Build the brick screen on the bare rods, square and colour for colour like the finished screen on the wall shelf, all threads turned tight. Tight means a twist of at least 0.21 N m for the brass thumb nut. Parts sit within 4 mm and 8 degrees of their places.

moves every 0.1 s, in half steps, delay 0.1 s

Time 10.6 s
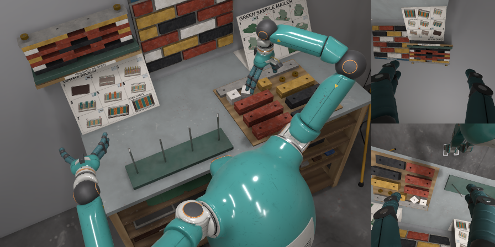C550 R548762519500600500425500433126t500425646i512574647m488574647e611714480 L391743435473524593404500472126t500575645i512426647m488426647e437747315

hold
hold
hold
hold
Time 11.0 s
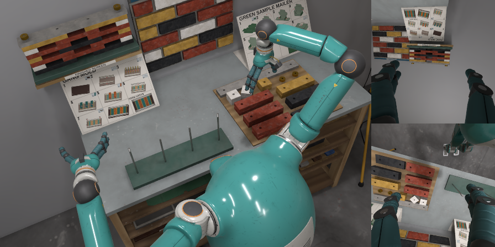C550 R548762519500600500425500434126t500425646i512574647m488574647e611714480 L390743436473525593404500472126t500575645i512426647m488426647e437747315

hold
hold
R498500499499498502500
R496502500500494504500e503502499
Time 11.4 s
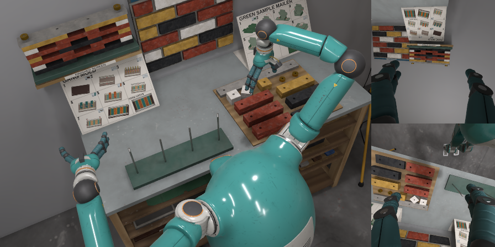C550 R548762520500600500425500434126t500425646i512574647m488574647e611714480 L390743436473525593404500472126t500575645i512426647m488426647e437747315

R494502504499492506500
R492504503499490508500e503502497
R489504504500486511500e504500495
R488504503502484512500e506502496
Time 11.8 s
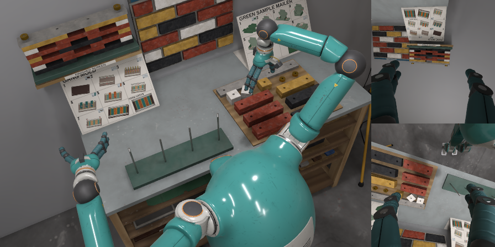C550 R546763520496600499429496429126t500425646i512574647m488574647e612715480 L390743436473525593404500472126t500575645i512426647m488426647e437747315

R485504504500482515500e509504499
R484506506499480517500e509506499
R483504510503478519500e510506498
R480504511505476519500e512508498
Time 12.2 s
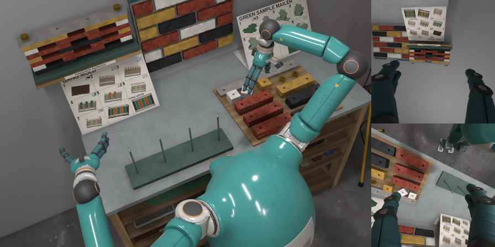C550 R543764521485599498440489421126t500425646i512574647m488574647e613715480 L390743436473525593404500472126t500575645i512426647m488426647e437746315

R478502510506476522500e512508498
R478502510507474525500e512508497
R477500514510472526500e514510497
R476498516512472527500e513510499
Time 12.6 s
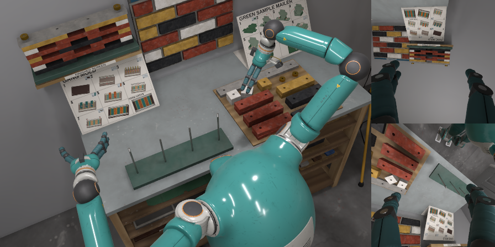C550 R538764523470595497458484411126t500425646i512574647m488574647e615717479 L390743436473525593404500472126t500575645i512426647m488426647e437747315

R476496520516474529500e513512499
R475494522520474530500e516512498
R476492525521474531500e516512498
R477488527526474531500e516512498
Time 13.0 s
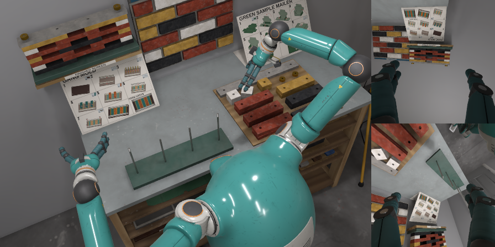C550 R532764528451587500480488403126t500425646i512574647m488574647e618720479 L390743436473525593404500472126t500575645i512426647m488426647e437747315

R479488533529476530500e515514500
R480484535532478531500e516516498
R483484539537480531500e516516498
R489482541540484528500e516516498
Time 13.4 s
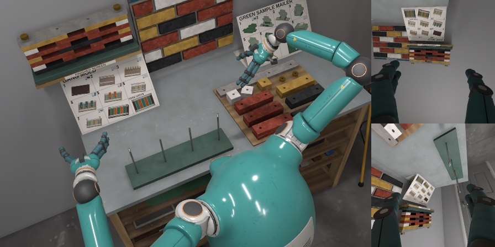C550 R527760534432573506499506400126t500425646i512574647m488574647e622723479 L390743436473525593404500472126t500575645i512426647m488426647e437747315

R495482546543488527500e518516499
R500484550544492523500e517518501
R505484554548496521500e517518501
R510486557549502519500e515520500
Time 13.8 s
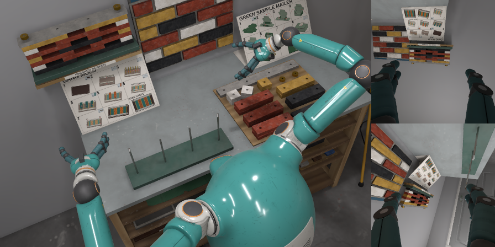C550 R525756545418554518504537407126t500425646i512574647m488574647e625726479 L390743436473525593404500472126t500575645i512426647m488426647e437747315

R516488559550506515500e516520498
R523494562551510509500e514520502
R531498564550514504500e514520502
R538504564548518499500e514520502
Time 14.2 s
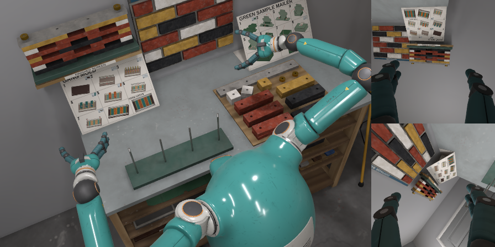C550 R529753558414534537495568427126t500425646i512574647m488574647e629731480 L390743436473525593404500472126t500575645i512426647m488426647e437747315

R542512564547522492500e514522504
R549518563545524487500e514522504
R555524563540528483500e513522506
R568532569536536478500e512522507
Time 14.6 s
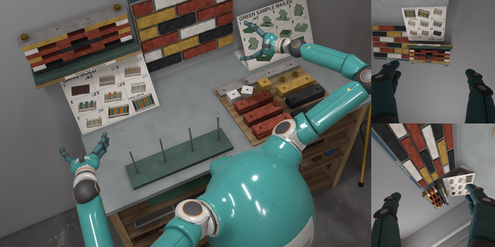C550 R538755573422521559490589456126t500425646i512574647m488574647e632735481 L390743436473525593404500472126t500575645i512426647m488426647e437747315

R581536574526546481500e510526511
R592530579507556494500e508526517
R597516579488564519500e503524523
R598502575473570547500e498520530
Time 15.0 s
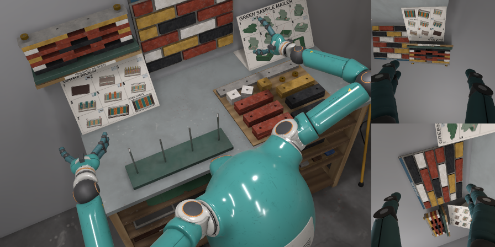C550 R556762589448517584490596475126t500425646i512574647m488574647e634741483 L390743436473525593404500472126t500575645i512426647m488426647e437747315

R596498565463574571500e493516536
R587500551459574585500
R573510534459572589500
R555526515458570587500
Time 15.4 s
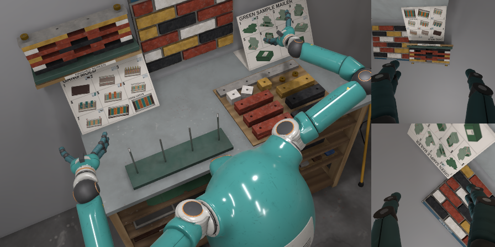C550 R577762603488526596435571473126t500425646i512574647m488574647e633745490 L390743436473525593404500472126t500575645i512426647m488426647e437746315

R538534497455568583500
R522540479452562575500
R506542466450558570500
R490540452448556565500
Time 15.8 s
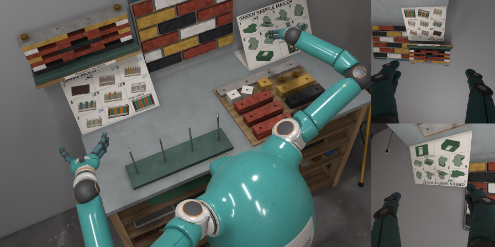C550 R587770603509556582401514502126t500425646i512574647m488574647e630746498 L390743436473525593404500472126t500575645i512426647m488426647e437746315

R475534441448552556500
R466526433446548549500
R460516426444542543500
R458504421445536537500
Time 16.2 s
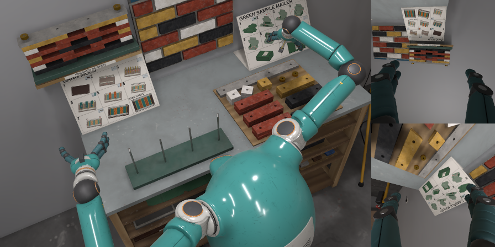C550 R582778590506586551412481542126t500425646i512574647m488574647e626747504 L390743436473525593404500472126t500575645i512426647m488426647e437746315

R459494419445532531500
R467484420443528526500
R485476433447526521500
R511476459458522512500
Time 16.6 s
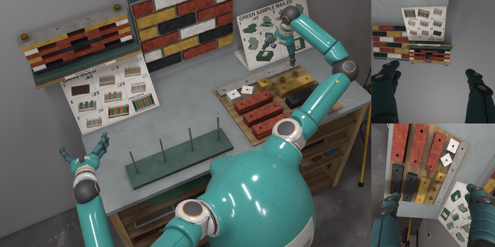C550 R574778571492599513431485570126t500425646i512574647m488574647e622748509 L390743436473525593404500472126t500575645i512426647m488426647e437746315

R540484493473518506500
R563498521488516502500
R578508536500516496500
R586512539504514491500
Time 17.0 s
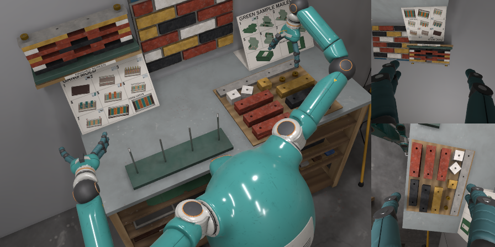C550 R580774568486599493443497582126t500425646i512574647m488574647e620748511 L390743436473525593404500472126t500575645i512426647m488426647e437746315

R586514533505512489500
R582514527505512489500
R577512523506510492500e509506495
R570512515504508491500
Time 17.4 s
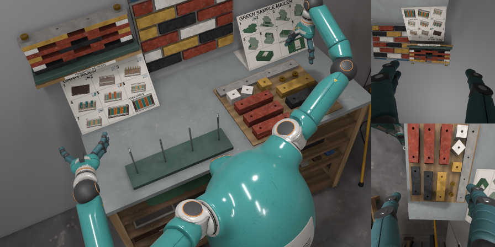C550 R599777575491600497451498587126t500425646i512574647m488574647e621748510 L390743436473525593404500472126t500575645i512426647m488426647e437746315

R563510510504508491500
R556508507501508492500
R544506504501506494500
R532506503501502494500
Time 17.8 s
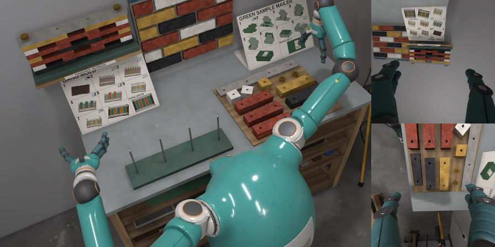C550 R613779577497600500456499590126t500425646i512574647m488574647e622749509 L390743436473525593404500472126t500575645i512426647m488426647e437747315

R523504501500502496500
R513502501
hold
R500500500501500498500
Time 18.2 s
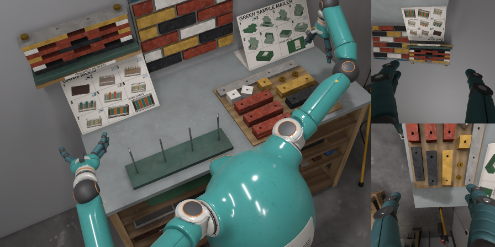C550 R618780578499600500458500591126t500425646i512574647m488574647e623749509 L390743436473525593404500472126t500575645i512426647m488426647e437747315

hold
hold
R500518500t500504500i500496500m500496500
R500538500t500512500i500488500m500488500
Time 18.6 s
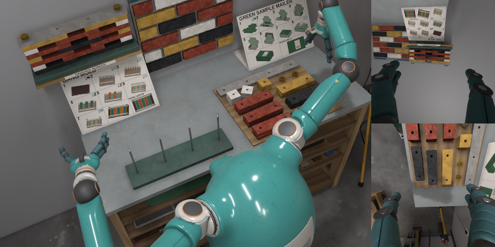C550 R618780578500600500458500591126t500425646i512574647m488574647e623749509 L390743436473525593404500472126t500575645i512426647m488426647e437747315

R500546500
R498548499t500510499i500489499m500489499
R497548501t500507499i500489499m500489499
R500548500t500506500i500489500m500489500
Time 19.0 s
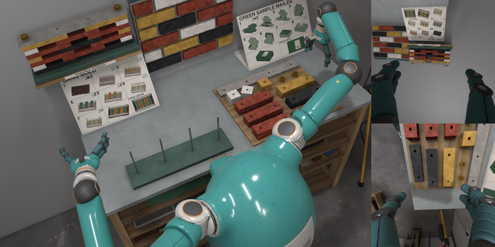C550 R618789578500600500458500591107t500437646i512561647m488561647e625749506 L390743436473525593404500472126t500575645i512426647m488426647e437747315

R500548500t500506500i500488500m500488500
R499548502t500506500i500494500m500494500
R499548502t500508500i500495500m500495500
R500546500t500508500i500496500m500496500
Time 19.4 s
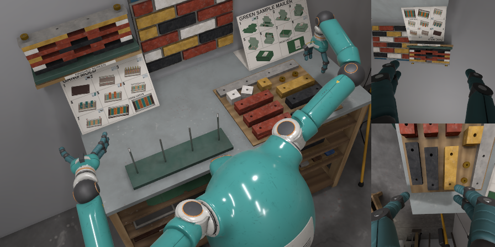C550 R618799578500600500458500591086t500445645i512548647m488548647e627749504 L390743436473525593404500472126t500575645i512426647m488426647e437747315

R500546500t500500501i500497500m500497500e506508496
R498548499t500511500i500487499m500487499
R497548501t500503500i500499500m500499500
R500548500t500504499
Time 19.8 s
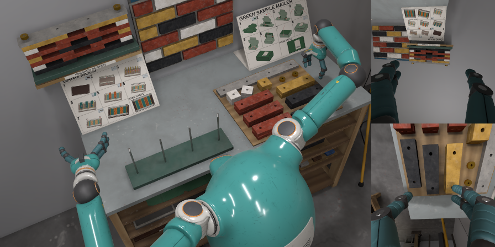C550 R617809578500600500458500591076t500450646i512543646m488543646e628751504 L390743436473525593404500472126t500575645i512426647m488426647e437746315

R500546500
R500548500
R500548500
R500546500
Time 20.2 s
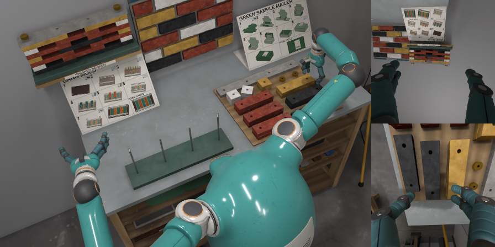C550 R617820578500600500458500591072t500455645i512544646m488544646e627751505 L390743436473525593404500472126t500575645i512426647m488426647e437746315

R497544501
R497540501
R500524500
hold
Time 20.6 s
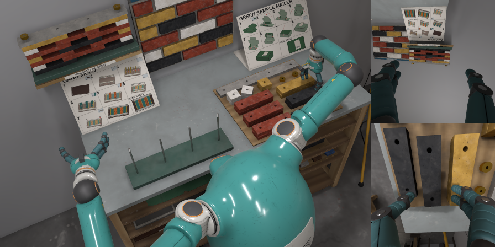C550 R617830578500600500458500591072t500455645i512544646m488544646e626752506 L390743436473525593404500472126t500575645i512426647m488426647e437746315

hold
hold
hold
R503520499t500505500i500495500m500495500
R506540496
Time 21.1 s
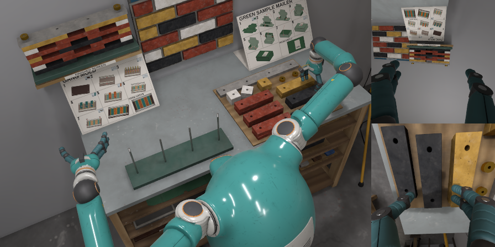C550 R617831578500600500458500591072t500455645i512544646m488544646e626752506 L390743436473525593404500472126t500575645i512426647m488426647e437746315

R505552498t500505500i500495500m500495500
R503554499t500505500i500495500m500495500
R502546501t500505500i500495500m500495500
R502532501t500505500i500495500m500495500
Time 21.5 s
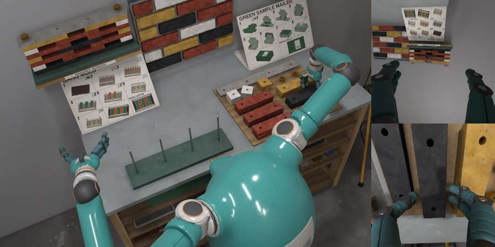C550 R618842577500600499458501591060t500461645i512538647m488538646e624753509 L390743436473525593404500472126t500575645i512426647m488426647e437746315

R500516500t500505500i500495500m500495500
Rt500505500i500495500m500495500
Rt500501500i500499500m500499500
R500500500t500513497i500490498m500490498
Rt500527492i500480495m500480495
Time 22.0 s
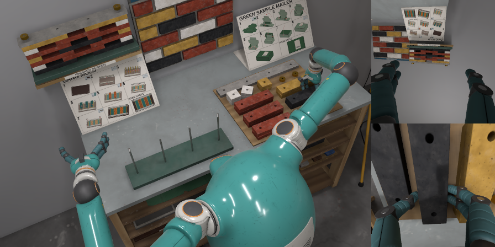C550 R618845577500600500458500591051t500465645i512534646m488534646e623754510 L390743436473525593404500472126t500575645i512426647m488426647e437746315

R500496500t500536486i500472492m500472492
R500474500t500535487
R496446498t500535487i500471492m500471492
R482418492
R461404483
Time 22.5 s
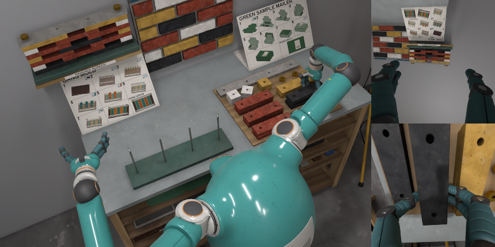C550 R618837577500600500458500591049t500467645i512533646m488533646e625753508 L390743436473525593404500472126t500575645i512426647m488426647e437746315

R429418472499500502500e519494471
R402442460
R388458456
R386460455
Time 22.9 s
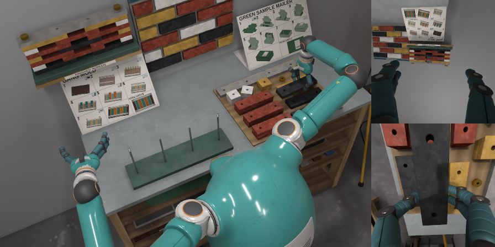C550 R601822570500600500458500591049t500467645i512533646m488533646e629751502 L390743436473525593404500472126t500575645i512426647m488426647e437747315

R386460455
R385458455
R386458455
R386458455
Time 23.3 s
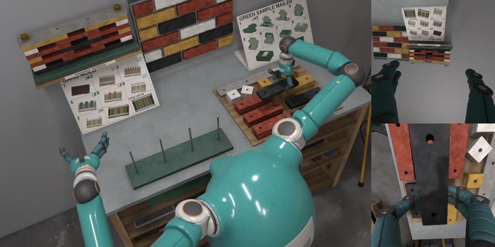C550 R577813561501600500458500591049t500467645i512533646m488533646e627750504 L390743436473525593404500472126t500575645i512426647m488426647e437747315

R386458455
R386458455
R387460453
R387460453499502502500
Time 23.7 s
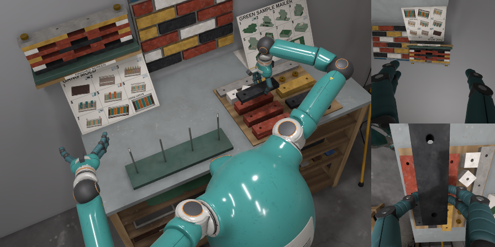C550 R553805551501600500458500591049t500467645i512533646m488533646e619750513 L390743436473525593404500472126t500575645i512426647m488426647e437747315

R386464455e423492552
R385470455e413486550
R383478454e403488548
R383486454e397486541
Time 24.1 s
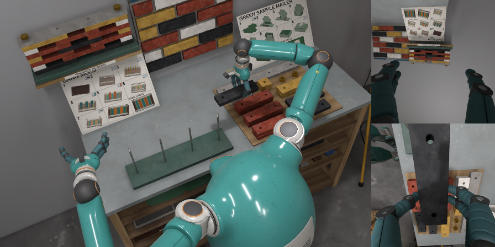C550 R528798541500600500458500591049t500467645i512533646m488533646e603749525 L390743436473525593404500472126t500575645i512426647m488426647e437747315

R385494455500500500500
R393496456
R417498466
R442498477
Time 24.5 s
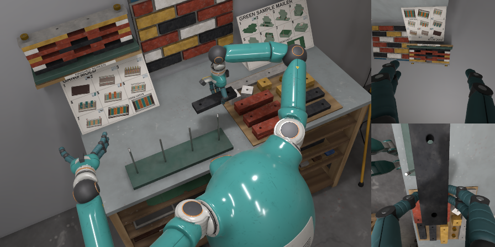C550 R504797532501600500458500591049t500467645i512533646m488533646e580746532 L390743436473525593404500472126t500575645i512426647m488426647e437747315

R472498488
hold
hold
R502500501
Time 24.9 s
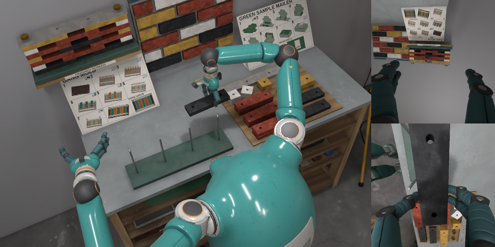C550 R499797529501600500459500591049t500467645i512533646m488533646e572746533 L390743436473525593404500472126t500575645i512426647m488426647e437747315

hold
hold
R493498475
R485500448499502502500
R478500430
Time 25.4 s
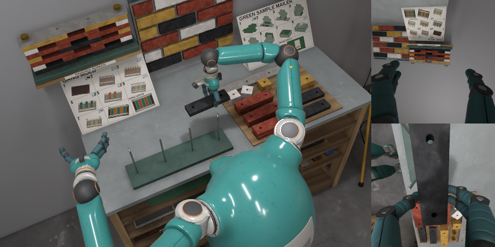C550 R498797528501600500459500591049t500467645i512533646m488533646e572746533 L390743436473525593404500472126t500575645i512426647m488426647e437747315

R478500425
R484504441
R489508465
R496512485e492498499
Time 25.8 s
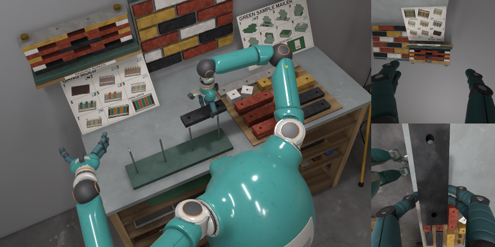C550 R494797513500600500459500591049t500467645i512533646m488533646e566745533 L390743436473525593404500472126t500575645i512426647m488426647e437747315

R500516496497502501500e498500499
R500520500
R500524500
R500526500
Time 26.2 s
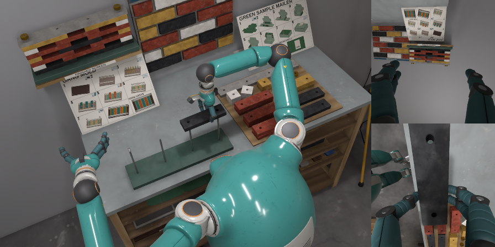C550 R494801511500600499460501592049t500467645i512533646m488533646e565745533 L390743436473525593404500472126t500575645i512426647m488426647e437747315

R502532501
R500546500
R500560500
R500572500
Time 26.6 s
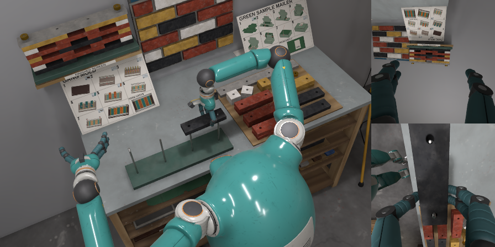C550 R494809511500600499460501592049t500467645i512533646m488533646e565749535 L390743436473525593404500472126t500575645i512426647m488426647e437747315

R499576502
R502578501e491530507
R502578501
R500578500500500500500
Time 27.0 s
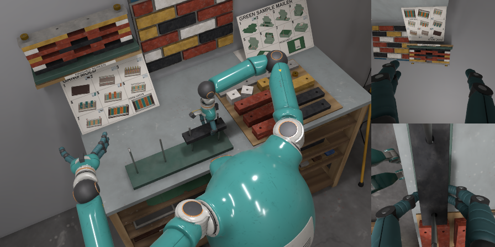C550 R494825511500600499460501592049t500467645i512533646m488533646e563756537 L390743436473525593404500472126t500575645i512426647m488426647e437747315

R500574500
R500564500
R500552500
R500534500
